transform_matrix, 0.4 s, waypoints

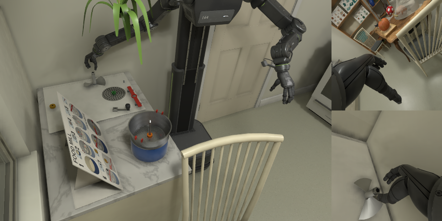R -141 -637 131, 0 0 -100, -71 -71 0, 36, tips 13 15 105, 20 64 105, 5 63 106, -8 34 56, -17 33 50. L 533 159 256, 0 0 -100, -100 0 0, 81, tips 13 10 103, 18 -89 104, 3 -89 105, -11 -90 102, -24 -88 86. Base. Camera 1179 -667 898, -70 28 -65, 33 94 6
right matrix: 0.708 -0.706 0.002 -0.141 -0.706 -0.708 -0.003 -0.637 0.004 0.001 -1.000 0.131; gripper: 0.036; thumb: 0.013 0.015 0.105; index: 0.020 0.064 0.105; middle: 0.005 0.063 0.106; ring: -0.008 0.034 0.056; little: -0.017 0.033 0.050
left matrix: 0.000 -1.000 -0.001 0.533 -1.000 0.000 0.000 0.159 0.000 0.001 -1.000 0.256; gripper: 0.081; thumb: 0.013 0.010 0.103; index: 0.018 -0.089 0.104; middle: 0.003 -0.089 0.105; ring: -0.011 -0.090 0.102; little: -0.024 -0.088 0.086
base: 0.000 0.000 0.000

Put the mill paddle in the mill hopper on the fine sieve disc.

right matrix: 0.714 -0.700 0.000 -0.137 -0.700 -0.714 -0.004 -0.639 0.003 0.003 -1.000 0.111; thumb: 0.013 0.016 0.105; middle: 0.005 0.063 0.105; ring: -0.008 0.033 0.055; little: -0.018 0.033 0.050
left matrix: 0.000 -1.000 0.000 0.533 -1.000 0.000 0.000 0.159 0.000 0.000 -1.000 0.256
base: 0.000 0.000 0.001
